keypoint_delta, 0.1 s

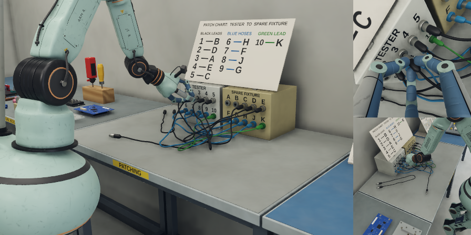R 38 298 1382, 72 57 40, -33 78 -53, 10, tips 0 -14 147, 14 5 145, -11 4 143. Base. Camera 415, -1 26 97, 100 4 0

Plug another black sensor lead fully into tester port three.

R502503503497508494504492505t500501500i487498494m513498493 B500500500
